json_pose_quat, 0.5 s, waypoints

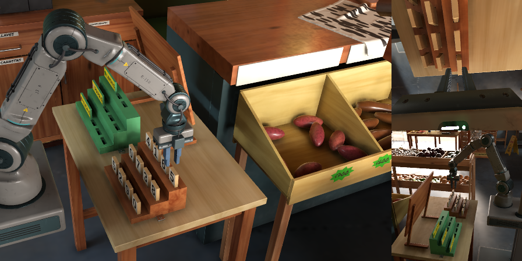R 508 -100 180, 0 -1 -100, 100 3 0, 22. Base. Camera 44 -1117 1103, 38 72 -58, 90 -42 7
{"arm": {"position": [0.508, -0.100, 0.180], "rotation": [0.000, 0.695, 0.719, -0.004], "gripper": 0.022}, "base": [0.000, 0.000, 0.000]}

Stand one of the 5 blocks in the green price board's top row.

{"arm": {"position": [0.515, -0.102, 0.135]}}
